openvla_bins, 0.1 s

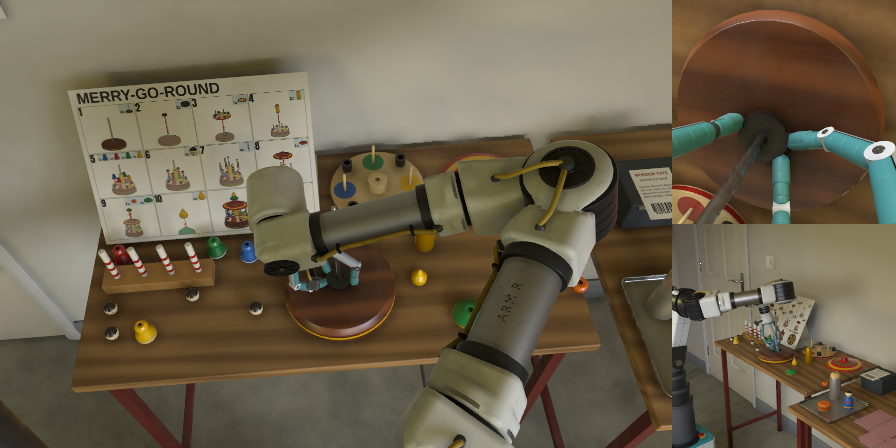R -15 91 1080, 22 42 88, -94 -13 30, 33, tips 0 -46 203, 10 4 199, -11 3 199. Base. Camera 979, -4 -58 -81

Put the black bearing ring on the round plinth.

128 128 128 128 128 128 26 128 128 128 128 129 128 128 132 129 128 128 128
